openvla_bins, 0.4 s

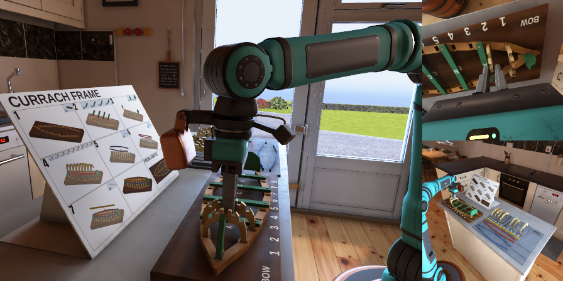R 32 109 498, -3 97 23, -21 22 -95, 12. Camera 309, 3 -97 -23

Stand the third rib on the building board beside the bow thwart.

127 72 132 128 128 128 49
